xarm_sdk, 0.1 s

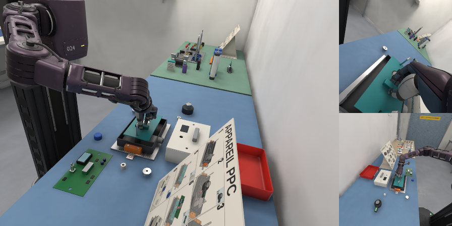R 507 -100 930, 0 0 -100, -17 99 0, 9, tips 12 27 105, 21 49 106, 5 49 105, -8 34 53, -18 33 49. Base. Camera 817 -650 1358, -31 81 -50, 90 42 11
arm.set_servo_cartesian([507.4, -100.2, 930.4, 179.8, 0.1, -170.1])
arm.set_gripper_position(95)
arm.move_thumb(12.2, 27.2, 104.7)
arm.move_index(20.8, 48.5, 106.2)
arm.move_middle(5.4, 49.1, 105.2)
arm.move_ring(-8.3, 33.8, 53.3)
arm.move_little(-17.6, 32.9, 48.6)
base.move(0.0, 0.0, 0.0)

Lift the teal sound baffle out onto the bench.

arm.set_servo_cartesian([507.8, -100.0, 948.7, 179.8, 0.1, -170.1])
arm.set_gripper_position(0)
arm.move_thumb(14.2, 47.7, 96.9)
arm.move_index(17.8, 37.5, 101.2)
arm.move_middle(4.4, 41.1, 101.2)
arm.move_ring(-8.3, 33.8, 51.3)
arm.move_little(-16.6, 32.9, 46.6)
base.move(-0.1, 0.0, 0.0)
